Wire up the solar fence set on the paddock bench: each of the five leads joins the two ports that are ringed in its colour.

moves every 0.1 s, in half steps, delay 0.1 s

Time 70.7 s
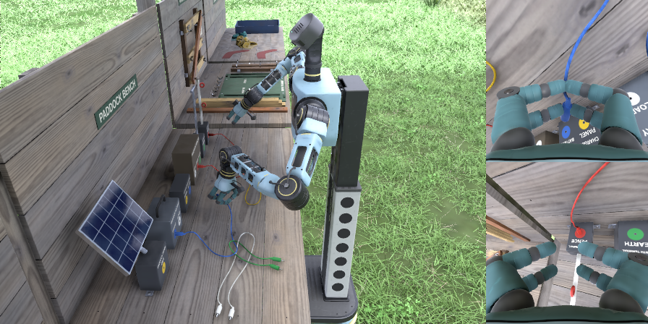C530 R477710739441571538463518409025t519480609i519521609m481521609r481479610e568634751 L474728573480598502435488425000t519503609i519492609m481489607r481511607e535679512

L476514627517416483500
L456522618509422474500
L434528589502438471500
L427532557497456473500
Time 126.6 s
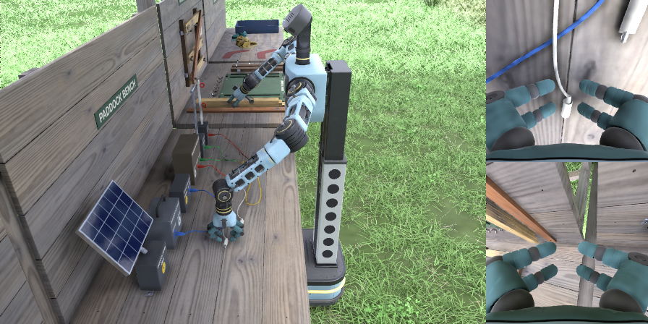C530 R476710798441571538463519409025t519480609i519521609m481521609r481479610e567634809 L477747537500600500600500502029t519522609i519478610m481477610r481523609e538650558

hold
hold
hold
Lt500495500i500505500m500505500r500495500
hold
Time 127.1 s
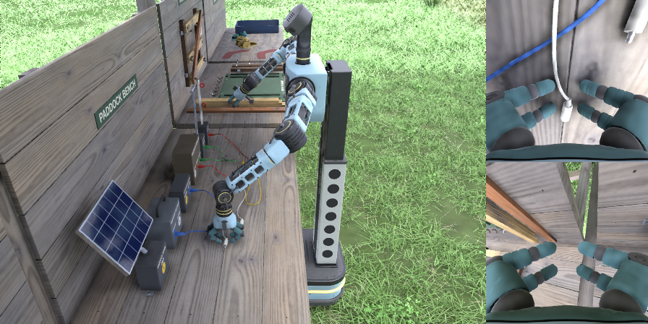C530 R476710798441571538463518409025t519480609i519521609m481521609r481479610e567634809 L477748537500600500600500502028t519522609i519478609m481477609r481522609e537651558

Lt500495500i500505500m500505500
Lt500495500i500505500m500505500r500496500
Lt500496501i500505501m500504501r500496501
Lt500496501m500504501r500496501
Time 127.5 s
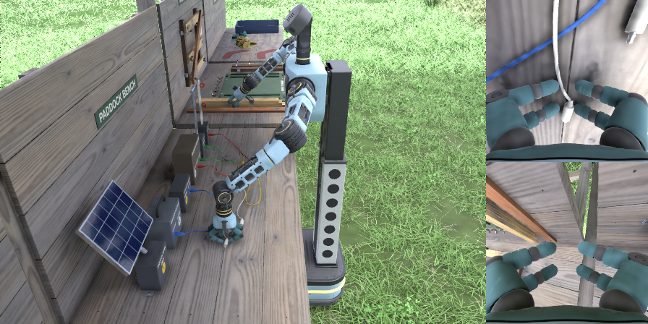C530 R476710798441571538463518409025t519480609i519521609m481521609r481479610e567634809 L477749537500600500600500502017t519516608i519483608m481483608r481517608e537651558

Lt500496501i500504501m500504501r500496501
Lt500495500i500505500m500505500r500500501
Lt500495500i500505500m500499500r500501500
Lt500495500i500505500
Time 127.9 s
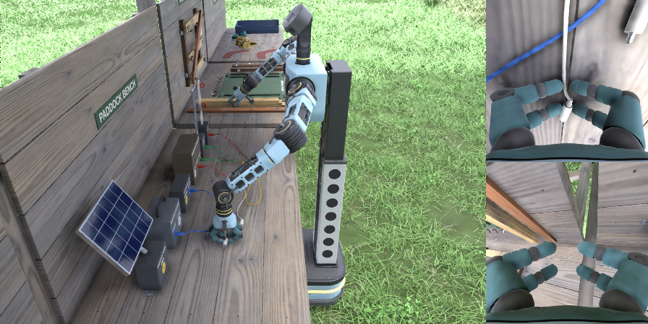C530 R476710798441571538463518409025t519480609i519521609m481521609r481479610e567634809 L477748537500600500600500502007t519511609i519488609m481487609r481514609e537651558

Lt500495500i500505500
Lt500495500i500505500
Lt500497497i500505496m500506497r500495497
Lt500491491i500515487m500517488r500484488
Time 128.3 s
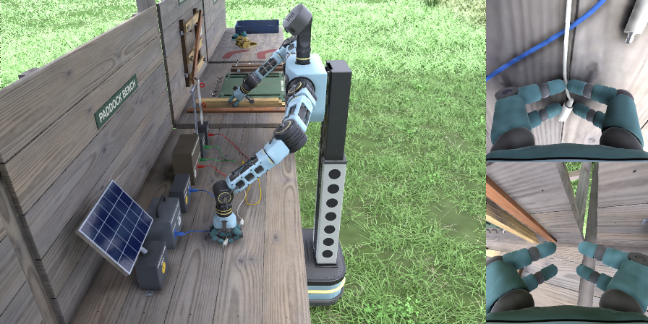C530 R476710798441571538463518409025t519480609i519521609m481521609r481479610e567634809 L477748537500600500600500502000t519507610i519490610m481485609r481516609e537651558

Lt500485485i500522477m500523479r500477479
Lt500484484i500523475m500522477r500477477
Lt500485485m500521479r500478478
Lr500478479
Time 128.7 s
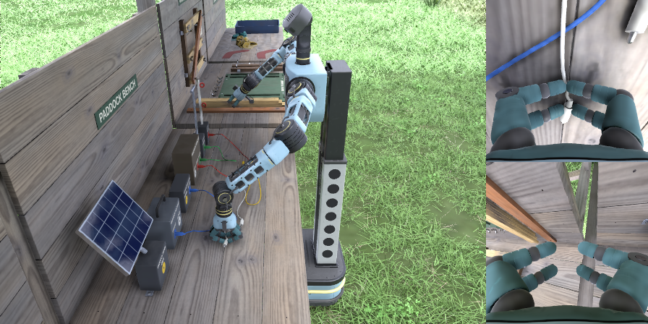C530 R476710798441571538463518409025t519480609i519521609m481521609r481479610e567634809 L477749537500600500600500502000t519506608i519492608m481490606r481513607e537651558

Li500522477
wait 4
L502500501
hold
hold
L502488501
L503466499
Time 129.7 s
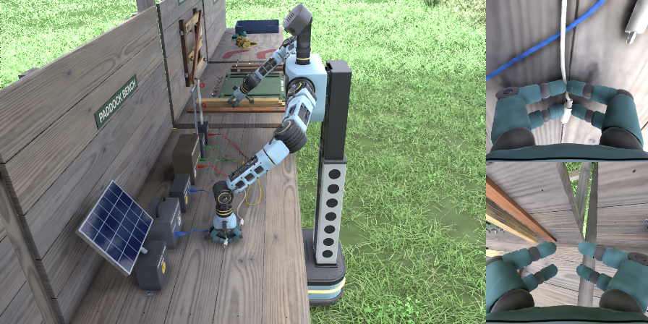C530 R476710798441571538463518409025t519480609i519521609m481521609r481479610e567634809 L477749537500600500600500502000t519506608i519492608m481490606r481512607e537651558

L502436505494504506500
L502408518481510517500
L504400544467520528500
L503408575453530536500
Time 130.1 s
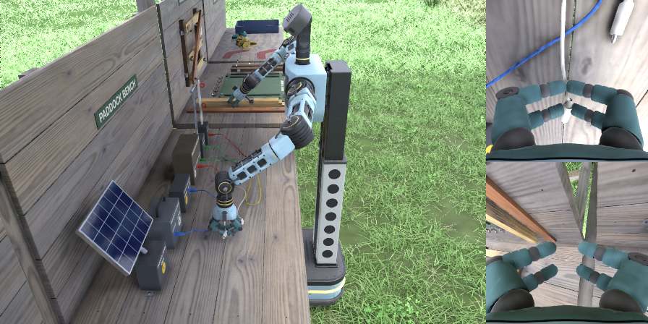C530 R476710797441571538463519409025t519480609i519521609m481521609r481479610e567634809 L477738538495600494600505498000t519506608i519492608m481490606r481512607e543646556

L499430606447542541500e574458495
L496454626447550543500e547480500
L495472640458558536500
L496486647469564521500
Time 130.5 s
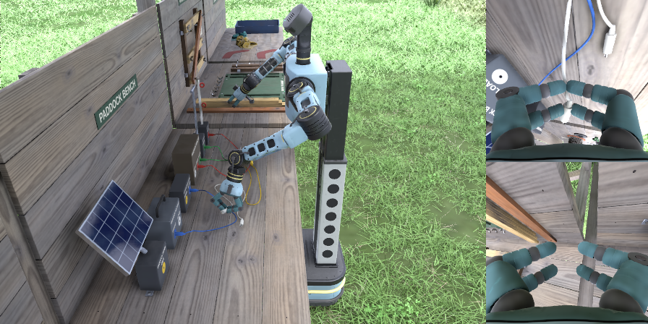C530 R476710798441571538463518409025t519480609i519521609m481521609r481479610e567634809 L477726555468589468592523470000t519506608i519492608m481490606r481512607e557638555

L500496649483568500500
L503502646491570482500
L505506642497570471500
L507506642499572468500
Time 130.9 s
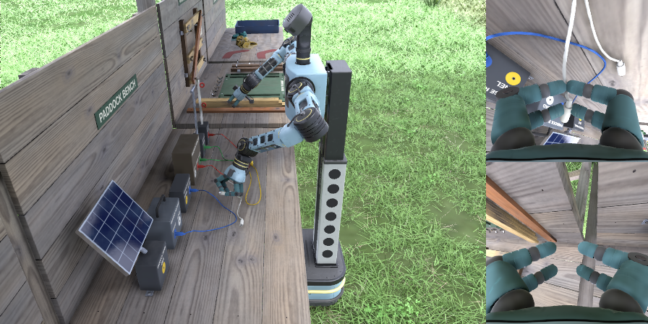C530 R476710798441571538463518409025t519480609i519521609m481521609r481479610e567634809 L476725581456586475573518434000t519506608i519492608m481490606r481512607e554639555

L504506644497574471500
L503504646497574480500
L500502644496572486500
L495502645498568489500
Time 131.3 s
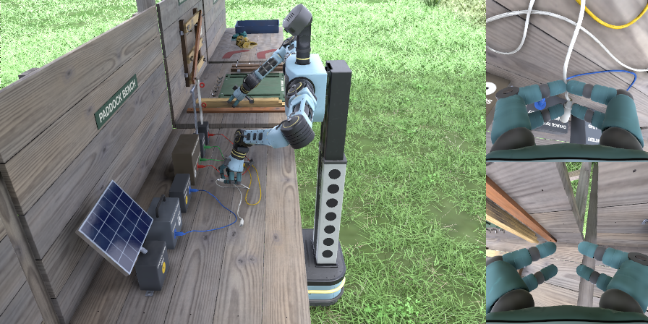C530 R476710798441571538463519409025t519480609i519521609m481521609r481479610e567634809 L476727606463592491539507408000t519506608i519492608m481490606r481512607e543646556

L480510633497562478500e392552547
L458524617498554459500
L438534590496544446500
L425536561496532446500
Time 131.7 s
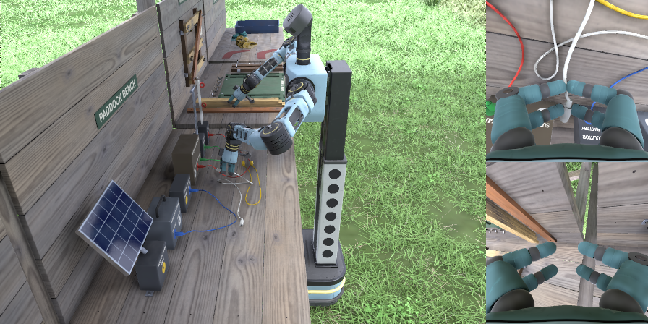C530 R476710798441571538463518409025t519480609i519521609m481521609r481479610e567634809 L472730628477597500505501400000t519506608i519492608m481490606r481512607e526655563

L430530535497520461500
L442522515499510478500
L461514503
L479508499
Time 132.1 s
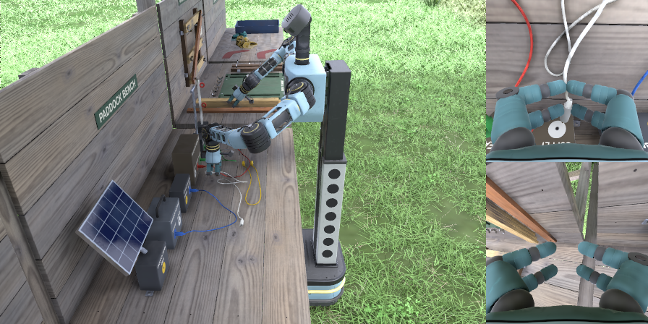C530 R476710798441571538463518409025t519480609i519521609m481521609r481479610e567634809 L461735635501600500493500400000t519506608i519492608m481490606r481512607e509661577

hold
hold
hold
hold
hold
